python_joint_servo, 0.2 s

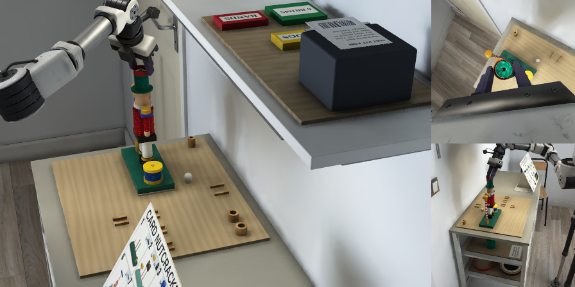R joints 70 102 -73 112 -66 71 4, 723 9 329, 27 43 -86, 69 -71 -14, 42. Torso joints 678. Base. Camera 351 -1685 1044, 28 83 -48, 95 -32 -1
arm.servo_j([1.214, 1.777, -1.273, 1.954, -1.150, 1.236, 0.066])
arm.gripper.move(0.042)
torso.move(0.678)
base.move(0.000, 0.000, 0.000)

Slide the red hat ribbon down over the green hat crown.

arm.servo_j([1.216, 1.776, -1.276, 1.964, -1.158, 1.229, 0.070])
arm.gripper.move(0.041)
